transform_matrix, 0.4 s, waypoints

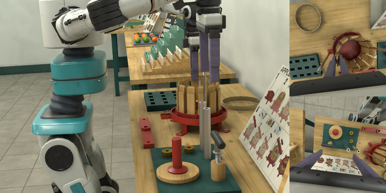R 450 -400 303, 0 0 -100, -1 100 0, 128. L 483 84 183, 0 1 -100, 1 -100 -1, 15. Base. Camera 229 -1552 554, 3 97 -26, 100 -4 -5
right matrix: -1.000 -0.009 0.002 0.450 -0.009 1.000 0.003 -0.400 -0.002 0.003 -1.000 0.303; gripper: 0.128
left matrix: 1.000 0.015 -0.001 0.483 0.015 -1.000 0.005 0.084 -0.001 -0.005 -1.000 0.183; gripper: 0.015
base: 0.000 0.000 0.000

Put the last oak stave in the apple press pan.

left matrix: 1.000 0.015 0.000 0.483 0.015 -1.000 0.005 0.084 0.001 -0.005 -1.000 0.178; gripper: 0.000
